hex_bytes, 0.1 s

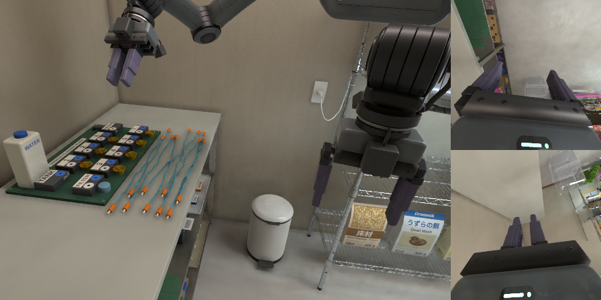R -207 156 569, -13 70 -70, 96 -8 -25, 21. L 206 254 321, 0 100 0, 95 0 -32, 94. Base. Camera 590, 3 48 88, 100 -6 0

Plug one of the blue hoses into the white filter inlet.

8367237F686677481BC7E800800800800800800000800800800
